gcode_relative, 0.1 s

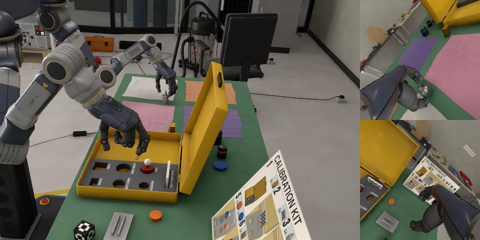R 481 -471 293, 0 0 -100, 100 0 0, 62, tips 15 8 125, 23 85 125, 6 85 125, -10 40 66, -22 39 60. L 519 333 60, 0 0 -100, -86 50 0, 47, tips 15 -17 124, 24 -78 126, 6 -80 125, -10 -40 65, -21 -39 59. Base. Camera 622 -1152 771, -1 87 -50, 100 5 6

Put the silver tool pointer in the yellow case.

T1 G91 G1 X0.0 Y0.0 Z0.0 A0.0 B0.0 C0.0 S62.0
T2 G91 G1 X-0.1 Y-0.3 Z-6.2 A0.0 B0.0 C0.0 S44.5
